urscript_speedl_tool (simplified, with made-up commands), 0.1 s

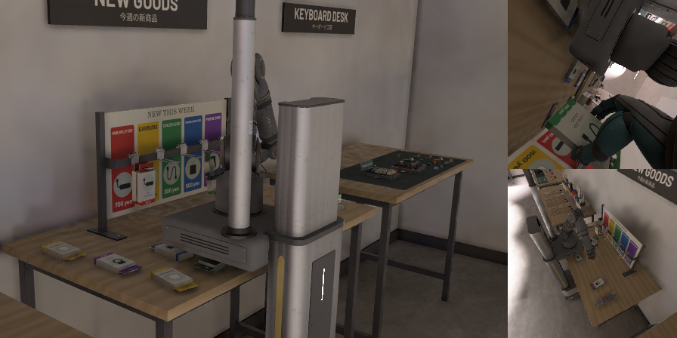R -116 444 1833, -92 36 18, -19 0 -98, 53, tips 12 6 105, 17 70 105, 3 71 105. Base. Camera 622, 1 22 97, 100 -3 0

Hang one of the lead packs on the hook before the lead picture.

speedl(in_tool([0.019, -0.123, 0.098, 0.92, -0.39, 0.30]), a=5)
rq_move(135)
set_thumb([0.000, 0.000, 0.000])
set_index([0.000, 0.000, 0.000])
set_middle([0.000, 0.000, 0.000])
set_base([0.000, 0.000, 0.00])
